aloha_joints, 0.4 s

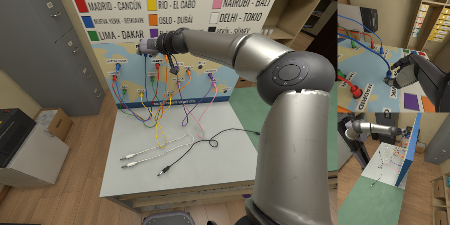R joints 133 17 40 69 22 -23 -119, 673 31 356, 76 18 -62, -1 97 26, 15, tips 13 20 104, 13 59 105, 5 36 63, -9 34 55. Torso joints 789. Base. Head -6 49. Camera 129 -9 609, 66 -7 -75, -10 -99 0
[2.318, 0.292, 0.705, 1.213, 0.392, -0.395, -2.077, 0.19, 0.013, 0.020, 0.104, 0.013, 0.059, 0.105, 0.005, 0.036, 0.063, -0.009, 0.034, 0.055, 0.789, 0.000, 0.000, 0.000, -0.100, 0.850]

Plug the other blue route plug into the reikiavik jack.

[2.306, 0.284, 0.705, 1.190, 0.391, -0.406, -2.075, 0.19, 0.013, 0.020, 0.104, 0.013, 0.060, 0.105, 0.005, 0.036, 0.063, -0.009, 0.034, 0.055, 0.789, 0.000, 0.000, 0.000, -0.100, 0.850]
